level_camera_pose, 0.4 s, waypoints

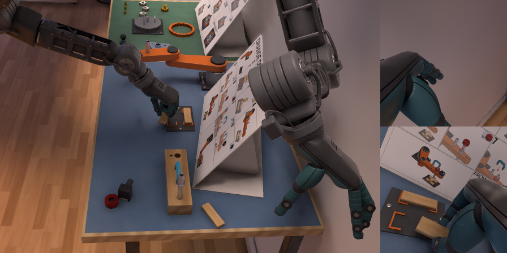R -18 818 1006, 4 100 8, 98 -2 -21, 10, tips 15 28 124, 15 61 125, 6 45 62, -11 42 56. L 234 513 394, -7 96 -27, -96 1 29, 96, tips 15 12 123, 21 -106 124, 4 -106 125, -13 -107 122. Camera 1628, 4 65 76, 100 -7 0
R496704501504600508598498479010t500500500i500500500m500500500r500500500 L558628349493596473404501529096t500500500i500500500m500500500r500500500

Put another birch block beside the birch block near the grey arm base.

R500707510501600507600499506000t502519494i503483494
